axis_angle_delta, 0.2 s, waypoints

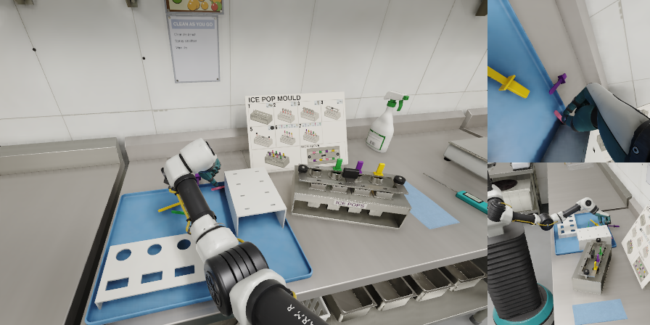R 708 -266 942, -3 -42 -90, 100 -4 -1, 0, tips 15 40 125, 16 53 126, 6 44 74, -10 41 66, -22 39 60. Base. Head -28 31. Camera 98 -45 1447, 73 -40 -55, -47 -88 2

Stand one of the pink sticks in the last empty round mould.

position: 0.1 0.5 -0.3; thumb: 0.0 0.4 -0.2; index: 0.1 -0.5 -0.1; middle: 0.0 0.0 -0.1; ring: 0.0 0.0 -0.1; little: 0.1 0.0 -0.1
base: 0.0 0.0 0.0
